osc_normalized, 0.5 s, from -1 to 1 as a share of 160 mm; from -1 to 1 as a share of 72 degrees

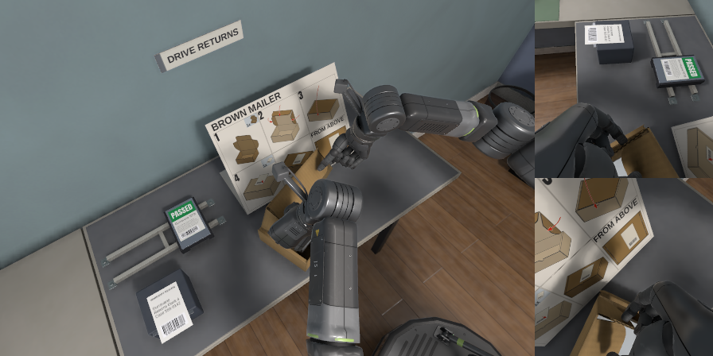R 659 -90 1012, 34 63 -70, 6 -75 -65, 25, tips 15 19 125, 14 76 125, 7 43 74, -10 41 66, -21 39 59. L 654 87 1005, 44 -48 -76, -15 -87 46, 22, tips 16 -21 124, 15 -73 125, 6 -44 74, -10 -41 66, -21 -39 59. Base. Camera 435 330 1644, 41 -39 -82, -77 -64 -8

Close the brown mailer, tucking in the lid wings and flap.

[-0.195, -0.017, -0.148, 0.217, 0.072, 0.055, 0.08, -0.001, -0.081, 0.000, 0.000, 0.112, 0.004, 0.000, 0.000, 0.000, 0.000, 0.000, 0.000, 0.000, 0.000, 0.000, -0.247, -0.004, -0.257, 0.044, -0.194, -0.073, 0.59, -0.008, -0.002, 0.004, 0.000, 0.000, 0.000, 0.000, 0.000, 0.000, 0.000, 0.000, 0.000, 0.000, 0.000, 0.000, 0.000, 0.000, 0.000]
